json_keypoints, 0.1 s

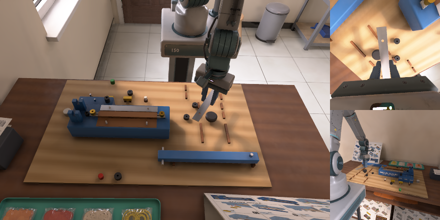R 478 38 96, 0 0 -100, -53 -85 0, 23. Base. Camera 978 -125 646, -63 2 -77, 0 100 3
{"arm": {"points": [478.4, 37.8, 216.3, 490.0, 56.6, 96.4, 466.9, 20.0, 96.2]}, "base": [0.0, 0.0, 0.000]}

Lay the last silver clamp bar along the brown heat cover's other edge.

{"arm": {"points": [496.7, -18.8, 235.7, 508.2, -7.3, 115.7, 485.5, -30.3, 115.7]}}
